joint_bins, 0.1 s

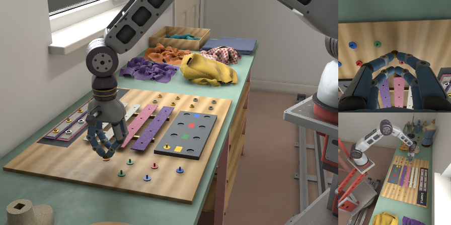R joints 38 52 86 -4 43 27, 777 -400 66, -4 -3 -100, 47 -88 1, 4, tips 18 -8 147, 18 12 147, -18 6 147, -18 -6 147. Torso joints 417. Base. Camera 1322 362 581, -65 -64 -41, -71 71 0

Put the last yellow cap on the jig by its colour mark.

129 121 144 124 120 131 0 128 128 128 128 128 128 128 128 128 128 128 128 128 128 128 128
